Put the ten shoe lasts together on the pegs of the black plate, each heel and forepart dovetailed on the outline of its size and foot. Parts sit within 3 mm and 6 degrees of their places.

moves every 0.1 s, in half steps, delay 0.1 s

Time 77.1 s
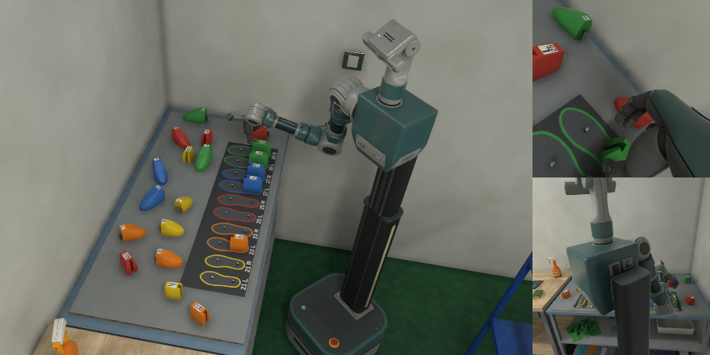C543 R503848693503600501486499599050t515514624i524579626m506579625r490540564l478540558e587819655

R437498486499464502500e471486528
R437500486499464502500r500500501e470486525
R437500486499464502500
R439498486499464502500
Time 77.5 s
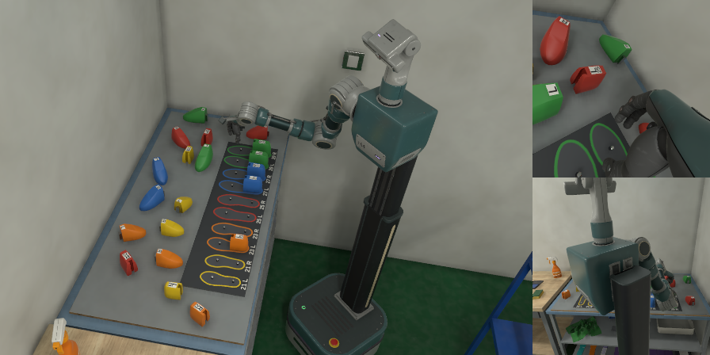C543 R488848691503600501460500592050t515514624i524579626m506579625r490540566l478539559e581816660

R439498486499466502500
R439498486499466502500
R439498486500464500500
R439498486500464500500
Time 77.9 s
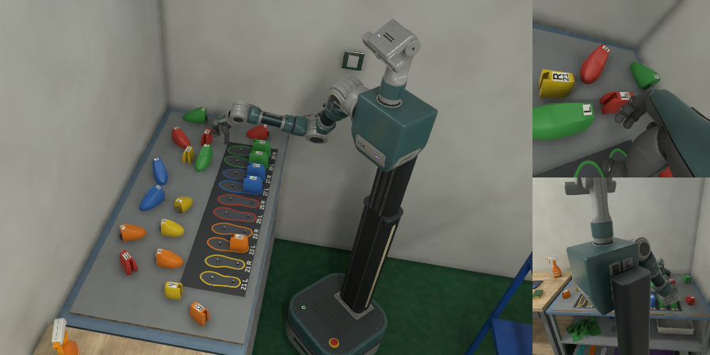C543 R474848688502600501437501578050t515515624i524579626m506579625r490540566l478539560e573813664

R438498488499464502500
R440498489499464502500
R441498487499466502500
R440500489499466502500
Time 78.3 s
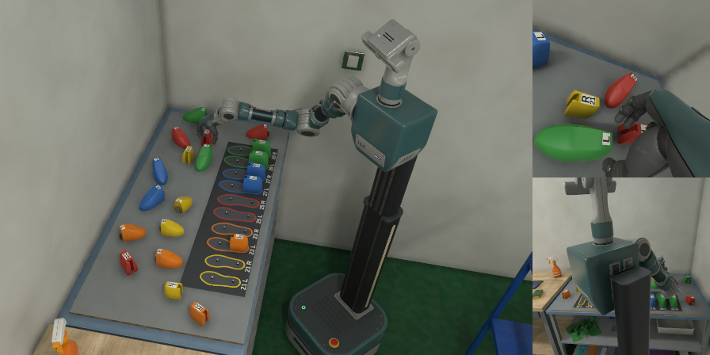C543 R460848686503600501418501557050t515515624i524579626m506579625r490540566l478539560e564808668

R439502486499464502500
R438504488500464500500
R442506490500466500500
R454512492499474502500
